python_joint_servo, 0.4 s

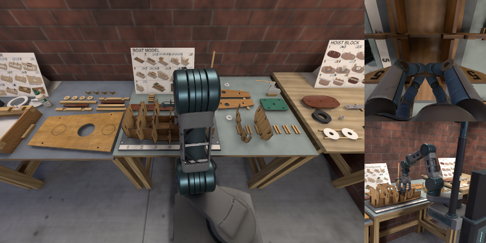R joints -49 43 14 116 1 50 50, 508 156 38, 0 -1 -100, 71 -70 1, 8, tips 0 -13 157, 13 0 157, 0 14 157, -14 0 156. Torso joints 579. Base. Head 0 52. Camera 16 163 664, 62 0 -78, 0 -100 0
arm.servo_j([-0.860, 0.757, 0.241, 2.029, 0.022, 0.868, 0.867])
arm.gripper.move(0.008)
arm.move_thumb(0.000, -0.013, 0.157)
arm.move_index(0.013, 0.000, 0.157)
arm.move_middle(0.000, 0.014, 0.157)
arm.move_ring(-0.014, 0.000, 0.156)
torso.move(0.579)
base.move(0.000, 0.000, 0.000)
head.move(0.001, 0.899)

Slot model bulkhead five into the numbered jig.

arm.servo_j([-0.860, 0.758, 0.288, 2.059, 0.020, 0.789, 0.869])
arm.gripper.move(0.000)
arm.move_thumb(0.000, -0.001, 0.150)
arm.move_index(-0.005, 0.000, 0.146)
arm.move_middle(0.000, -0.005, 0.146)
arm.move_ring(0.005, -0.001, 0.145)
